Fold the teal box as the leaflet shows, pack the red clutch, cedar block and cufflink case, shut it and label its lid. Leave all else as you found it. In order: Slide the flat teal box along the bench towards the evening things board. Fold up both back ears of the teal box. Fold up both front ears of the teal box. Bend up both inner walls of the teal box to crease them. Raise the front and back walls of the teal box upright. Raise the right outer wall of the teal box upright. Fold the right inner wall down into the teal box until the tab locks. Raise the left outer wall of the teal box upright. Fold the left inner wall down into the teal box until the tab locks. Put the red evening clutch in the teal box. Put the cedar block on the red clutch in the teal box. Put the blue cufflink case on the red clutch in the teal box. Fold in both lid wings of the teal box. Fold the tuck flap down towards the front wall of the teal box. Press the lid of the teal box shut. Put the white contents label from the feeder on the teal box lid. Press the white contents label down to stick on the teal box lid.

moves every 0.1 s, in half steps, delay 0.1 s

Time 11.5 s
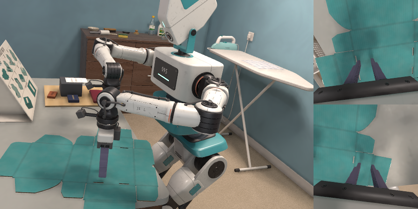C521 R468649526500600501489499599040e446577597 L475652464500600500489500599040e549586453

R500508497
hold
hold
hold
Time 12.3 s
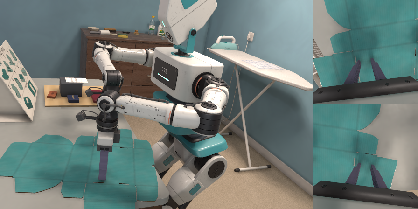C521 R468655524500600500489500599040e446579596 L475655464500600500489500599040e549587453

R494508505 L497510506
R484508512500498500500 L492510512500498500500
R466508522500494500500 L482510525500494500500
R449508533500490500500 L473510535500490500500
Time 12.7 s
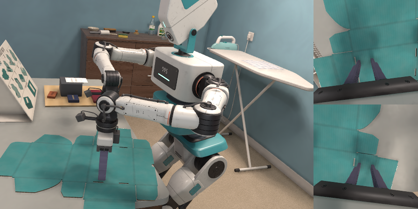C521 R467656526500600500488500599039e445580597 L474655466500600500488500599040e548587453

R437508541501486501500 L465510545500486500500
R428508546501484501500 L462510550500484500500
R424508550500484500500 L459510556500484500500
R419508551500484500500 L456510559500484500500e449498524
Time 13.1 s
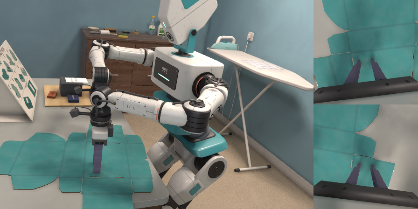C521 R454656534500600500478500598039e441581606 L466655475500600500478500598040e540587456

R421508550501484501500 L456510559500484500500e446498527
R422508548501484501500 L456510559500484500500e446502530
R425508549501486501500 L459510556500484500500e453504529
R428508546500486500500 L462510553500486500500e455502530
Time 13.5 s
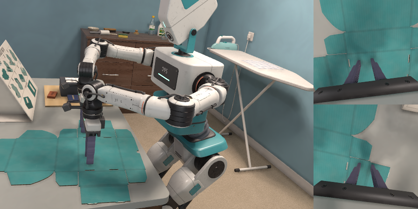C521 R438656544500600500467500594039e437581618 L457655488500600500467500594040e529587462

R438508539500488500500 L465510548500488500500
R449508533501490501500 L470510541500490500500
R462508524501492501500 L479510530500492500500
R475506514 L488508519
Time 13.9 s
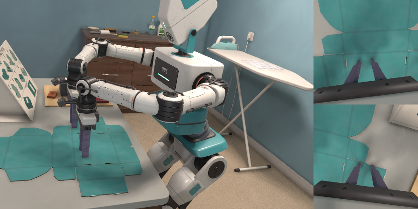C521 R426656552500600500459500591040e436582626 L451655497500600500459500591039e521587468

R485500508500498500500 L492500510500498500500
R489490502 L494490500
R479476497 L492476467501500501500
R465466491497500500500 L488466436504500502500
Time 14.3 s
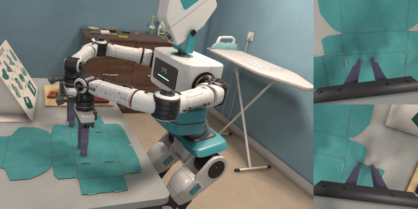C521 R423654553501600500458500591040e436582627 L449654497500600500458500591040e519587469

R452478489496500498500 L484478420506500503500
R448492487496500498500 L483496416504500502500
R447502486496500498500 L483506413504500502500
R448508487496500498500 L483508418503500503500
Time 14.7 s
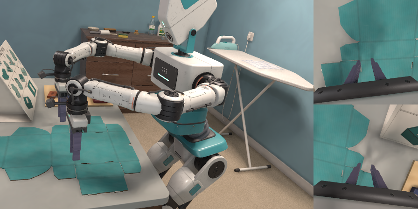C521 R413650551502600497458503591040e436581624 L446650479499600504458496591040e521586467

R459510491496500498500e504508486 L486508437e494498505
R473506494e503498489 L491506457501500501500
R487502498499500501500e502496496 L494502478
R496502498e500502500
